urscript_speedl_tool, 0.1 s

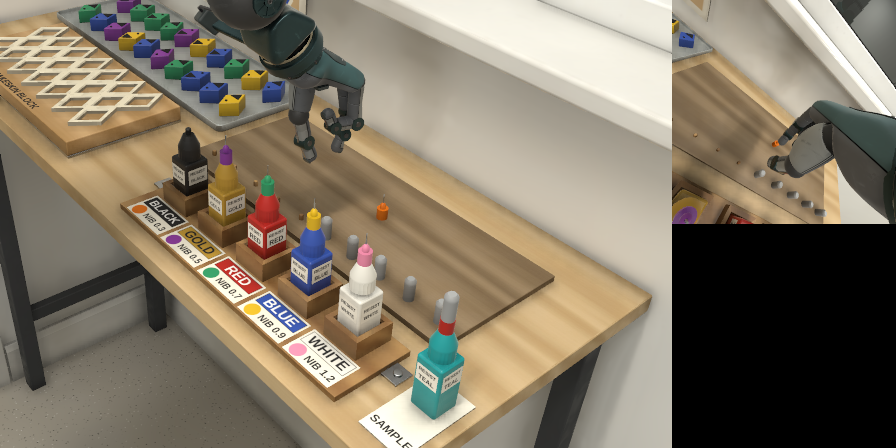R 15 489 835, -1 100 -1, 80 1 60, 12, tips 15 28 124, 15 66 125, 6 43 74. Camera 606, 3 58 81, 100 -6 0

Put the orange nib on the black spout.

speedl(in_tool([-0.085, 0.179, 0.115, 0.03, 0.01, 0.10]), a=5)
rq_move(225)
set_thumb([0.000, 0.000, 0.000])
set_index([0.000, 0.000, 0.000])
set_middle([0.000, 0.000, 0.000])
